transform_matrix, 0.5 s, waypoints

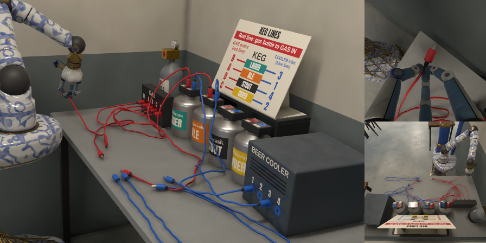R 337 298 866, -4 33 -94, 99 10 -1, 2, tips 0 -13 148, 5 5 147, -6 5 147. Base. Camera -202 -1684 1478, 46 82 -33, 88 -47 6
matrix: -0.092 0.995 -0.042 0.337 0.938 0.101 0.333 0.298 0.335 -0.008 -0.942 0.866; gripper: 0.002; thumb: 0.000 -0.013 0.148; index: 0.005 0.005 0.147; middle: -0.006 0.005 0.147
base: 0.000 0.000 0.000

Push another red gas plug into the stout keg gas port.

matrix: -0.367 0.926 -0.084 0.320 0.927 0.371 0.046 0.214 0.074 -0.061 -0.995 0.945; gripper: 0.000; thumb: 0.000 -0.002 0.142; index: -0.007 -0.004 0.139; middle: 0.005 -0.003 0.140
